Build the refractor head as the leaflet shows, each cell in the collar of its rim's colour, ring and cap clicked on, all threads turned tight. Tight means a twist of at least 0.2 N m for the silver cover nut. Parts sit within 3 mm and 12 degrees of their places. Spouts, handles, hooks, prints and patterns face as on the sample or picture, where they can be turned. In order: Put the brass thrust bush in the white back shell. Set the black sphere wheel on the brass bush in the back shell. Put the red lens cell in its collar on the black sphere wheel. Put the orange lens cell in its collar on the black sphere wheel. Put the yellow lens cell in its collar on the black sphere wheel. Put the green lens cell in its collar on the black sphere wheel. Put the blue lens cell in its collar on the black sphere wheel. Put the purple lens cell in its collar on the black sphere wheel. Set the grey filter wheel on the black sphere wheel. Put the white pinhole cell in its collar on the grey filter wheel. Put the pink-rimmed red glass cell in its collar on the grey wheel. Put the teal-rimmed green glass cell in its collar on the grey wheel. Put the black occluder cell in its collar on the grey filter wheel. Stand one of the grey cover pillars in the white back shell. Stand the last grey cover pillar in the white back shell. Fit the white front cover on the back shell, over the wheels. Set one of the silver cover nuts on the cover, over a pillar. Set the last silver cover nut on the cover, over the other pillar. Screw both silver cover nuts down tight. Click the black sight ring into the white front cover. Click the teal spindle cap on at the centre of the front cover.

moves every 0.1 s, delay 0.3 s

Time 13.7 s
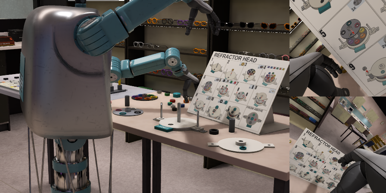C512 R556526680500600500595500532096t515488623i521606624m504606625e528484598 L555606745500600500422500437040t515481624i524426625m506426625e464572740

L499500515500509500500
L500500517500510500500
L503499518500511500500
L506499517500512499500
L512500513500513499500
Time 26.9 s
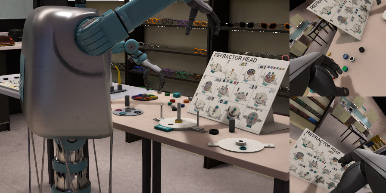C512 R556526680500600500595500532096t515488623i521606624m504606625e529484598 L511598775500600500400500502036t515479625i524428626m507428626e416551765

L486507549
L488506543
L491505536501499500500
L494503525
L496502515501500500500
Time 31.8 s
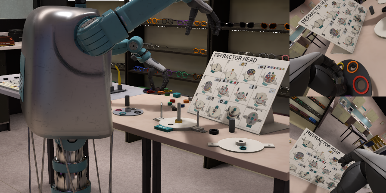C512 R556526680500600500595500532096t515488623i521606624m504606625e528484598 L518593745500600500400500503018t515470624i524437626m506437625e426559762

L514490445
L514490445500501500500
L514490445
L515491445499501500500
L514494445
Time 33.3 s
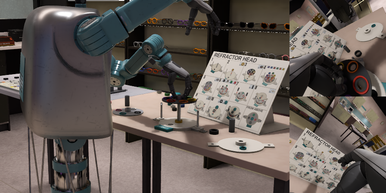C512 R556526680500600500595500532096t515488623i521606624m504606625e528484598 L535588677500600500400500506018t515470624i524437626m506437625e471575729

L500500500
L500503501501500499500
L499508501502500499500
L499508500
L500507500
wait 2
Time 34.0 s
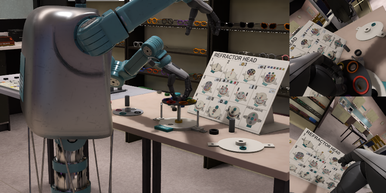C512 R556526680500600500595500532096t515488623i521606624m504606625e529484598 L535590677501600501400501506018t515470624i524437626m506437625e470576729

hold
L500507500t503479493i498513496
L500516500
L500523500
L500524500
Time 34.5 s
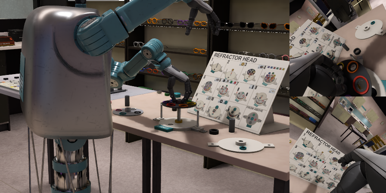C512 R556526680500600500595500532096t515488623i521606624m504606625e529484598 L535592677501600501400501506018t515470624i524437626m506437625e469576729

L500523500
L499521500
L499515500
L500510500t503484495i498509497m500507497
Lt501495499i499503499m500503499
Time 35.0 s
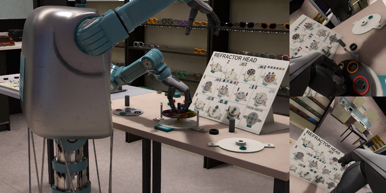C512 R556526680500600500595500532096t515488623i521606624m504606625e529484598 L535604677501600502400501506018t515470624i525438626m506437625e463581729

L500501500t500501500i500499500m500499500
Lt500501500i500499500
Lt500501500i500498500m500498500
Lt500502500i500498500m500498500
Lt500505500i500493500m500494500
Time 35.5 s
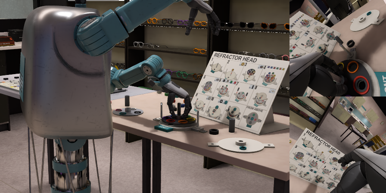C512 R556526680500600500595500532096t515488623i521606624m504606625e529484598 L535608677501600501400501506022t515472625i525436626m507435625e462581729

Lt500507500i499492500m500493500
Lt500505500i499494500m500495500
hold
hold
hold
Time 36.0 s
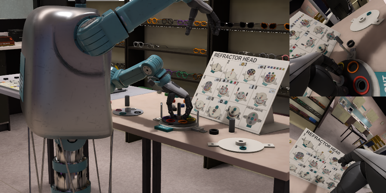C512 R556526680500600500595500532096t515488623i521606624m504606625e529484598 L535608677501600501400501506034t515478625i524429626m507429625e462581729

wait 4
L500501500
hold
hold
hold
L499491500
L499480500
L500468500
L501461501e518486502
L499463504e516485505
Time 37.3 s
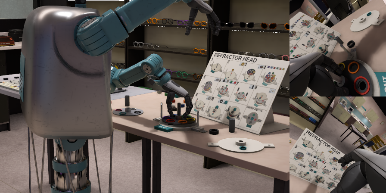C512 R556526680500600500595500532096t515488623i521606624m504606625e529484598 L535605677501600501400501506036t515479625i524427626m507428626e463581729

L497470510
L494482522
L491491533
L488497541499500501500
L488499544
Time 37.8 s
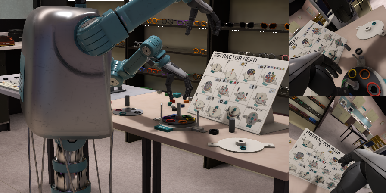C512 R556526680500600500595500532096t515488623i521606624m504606625e529484598 L534587682501600502400501506036t515479625i524427626m507428626e469574733

L489499540
L491499532
L494499522
L496500514
hold
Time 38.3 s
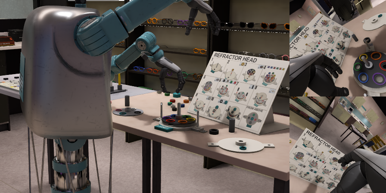C512 R556526680500600500595500532096t515488623i521606624m504606625e529484598 L528586702501600501400501506036t515479625i524427626m507428626e455571747

hold
L500500500
hold
L500500500499500500500 B500500499
B498503492
B495507478
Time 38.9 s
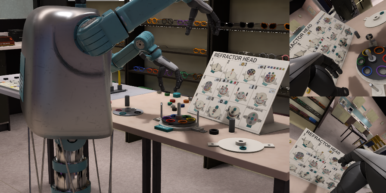C512 R556526680500600500595500532096t515488623i521606624m504606625e529484598 L527586706501600501400501506036t515479625i524427626m507428626e452571749

B491512462
B488516449
B486520439
B485522433
L500500501 B485523431
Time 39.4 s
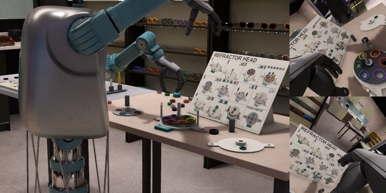C512 R556526670500600500598500522096t515488623i521606624m504606625e519484592 L530586699500600500401501517036t515479625i524427626m507428626e459571750

B485522434
B486519440
B489516449
B492512461
B495508476
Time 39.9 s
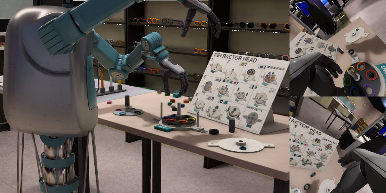C512 R550526648500600500600500497096t515488623i521606624m504606625e495484581 L532586682500600500409501541036t515479625i524427626m507428626e477571749

B498503491
hold
hold
hold
hold
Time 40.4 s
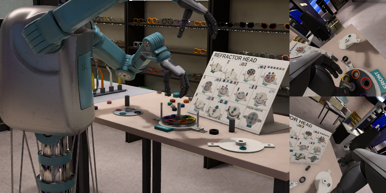C512 R547526641500600500599500489096t515488623i521606624m504606625e487484579 L532586677500600500412501548036t515479625i524427626m507428626e482571748

L500500502
L500500510500501500500
L501501521500502500500
L501503535500503500500
L502505546500504500500
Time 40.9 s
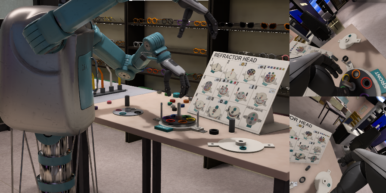C512 R547526641500600500599500489096t515488623i521606624m504606625e487484579 L532586678500600500413501549036t515479625i524427626m507428626e481570749

L502507552500504500500
L502509553500504500500
L502510554500504500500
L502510554500504500500
L502510553500504500500
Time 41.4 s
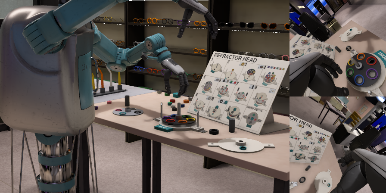C512 R547526641500600500599500489096t515488623i521606624m504606625e487484579 L533589702500600500416501554036t515479625i524427626m507428626e467561768

L502510553500504500500
L502510554501504500500
L502510554501504500500
L502510553500504500500
L502510553500505500500
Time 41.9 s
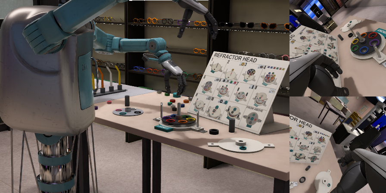C512 R547526641500600500599500489096t515488623i521606624m504606625e487484579 L534595731500600500421501561036t515479625i524427626m507428626e453543781

L502510554501505500500e497503500
L502511553501504500500e497513498
L501511552501504500500
L502510551501505500500
L502508544501504500500
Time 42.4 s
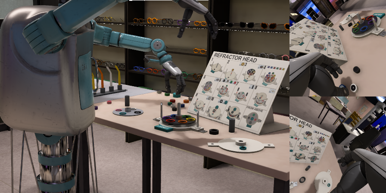C512 R547526641500600500599500489096t515488623i521606624m504606625e487484579 L535600760500600499426501567036t515479625i524427626m507428626e450539783

L501507535501503501500
L501505524501502501500
L501503515
L500502507
hold
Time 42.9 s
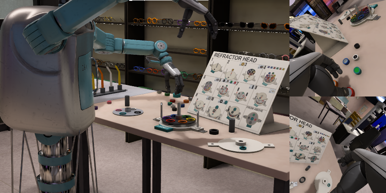C512 R547526641500600500599500489096t515488623i521606624m504606625e487484579 L536604781500600499430501571036t515479625i524427626m507428626e455547779

hold
hold
L500507500
L499515501
L499520501
L500521500500501499500t500496500i500504500m500503500
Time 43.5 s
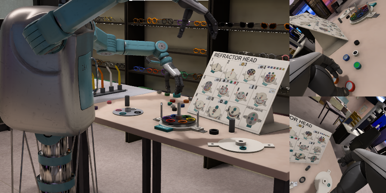C512 R547526641500600500599500489096t515488623i521606624m504606625e487484579 L536605782500600500430500572036t515479625i524427626m507428626e456548779

L500517500t500494500i500507500m500506500
L500511500t500494500
L500505500t500494500i500507500m500506500
Lt500495500i500507500m500506500
Lt500498500i500507500m500506500
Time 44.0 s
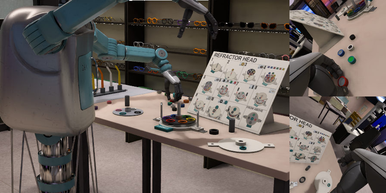C512 R547526641500600500599500489096t515488623i521606624m504606625e487484579 L536615783501600500431501572026t515474625i524433626m507433626e458553776

Lt500497499i499503499m500501499
Lt501492497i499503498m500502498
Lt501487496i499503498m500503498
Li499505498
Lm499505498
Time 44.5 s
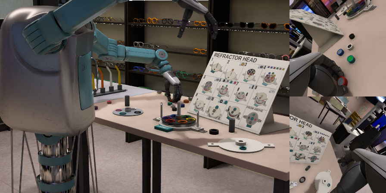C512 R547526641500600500599500489096t515488623i521606624m504606625e487484579 L536615783501600500431500572022t515474625i524438626m507436626e458554776

L500498500t501490498i499506498
L500489500
L500479498
L499475491500502500500
L499477480500505500500
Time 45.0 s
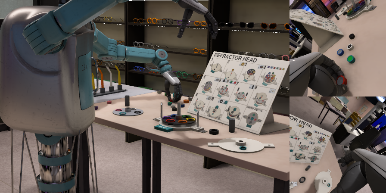C512 R547526641500600500599500489096t515488623i521606624m504606625e487484579 L536613783501600500431500572020t515472624i524437625m506436625e457553777

L498482465500509501500e494487506
L496487453500512501500
L495489446499514500500
L496489444499515500500
L496488444499515500500
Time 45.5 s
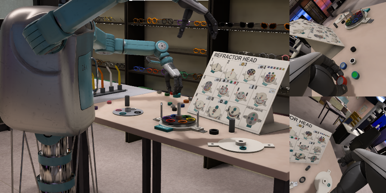C512 R547526641500600500599500489096t515488623i521606624m504606625e487484579 L535602769500600501440499580020t515472624i524437625m506436625e454546780

L496488444499515500500
L496489444499515500500
L496488444500515500500
L496488444500515500500
L496488444499515500500
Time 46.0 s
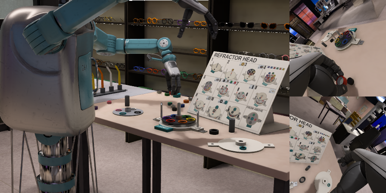C512 R547526641500600500599500489096t515488623i521606624m504606625e487484579 L533596739500600500464500593020t515472624i524437625m506436625e458550778

L496489444499515500500
L496489444499515500500
L496489444500515500500
L496489444500514500500
L496493443499514501500
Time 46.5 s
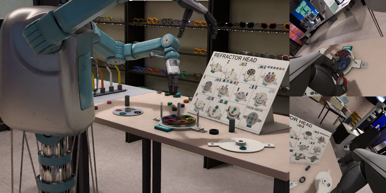C512 R547526641500600500599500489096t515488623i521606624m504606625e487484579 L530590709500600500491500600020t515472624i524437625m506436625e472558767

L495497444499515501500
L496500448500514500500
L496503454500512500500
L497513466499509500500
L499524479499506500500
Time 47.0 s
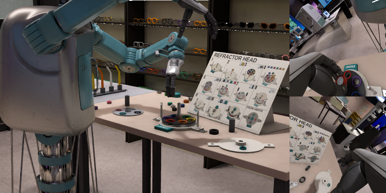C512 R547526641500600500599500489096t515488623i521606624m504606625e487484579 L528587682500600500516500599020t515472624i524437625m506436625e485563752

L500533491
L499535497
L499527500t500489497m500504499
L500517501500500499500
L501508501
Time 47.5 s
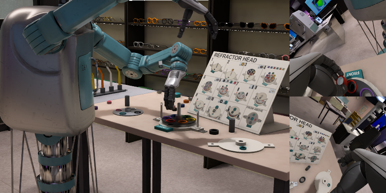C512 R547526641500600500599500489096t515488623i521606624m504606625e487484579 L527598669499600500527500596020t515472624i524437625m506436625e490568740

L500503500
hold
hold
L500505500
L499509500t501492498i499504499m500504499
L499507500t500497500i500502500m500501500
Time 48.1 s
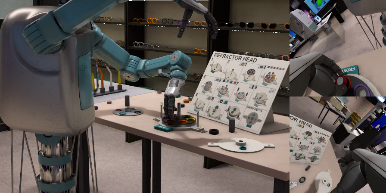C512 R547526641500600500599500489096t515488623i521606624m504606625e487484579 L527605669500600500527500596020t514471624i524437625m506436625e488571740

Lt500501500i500499500m500499500
Lt500501500i500499500m500499500
Lt500502500i500498500m500498500
Lt500502500i500497500m500497500
Lt500505500i500494500m500494500
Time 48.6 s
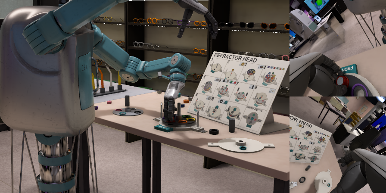C512 R547526641500600500599500489096t515488623i521606624m504606625e487484579 L526607669500600500527500596023t514473625i524436626m506435626e487572740

Lt501505500i500494500
hold
hold
hold
hold
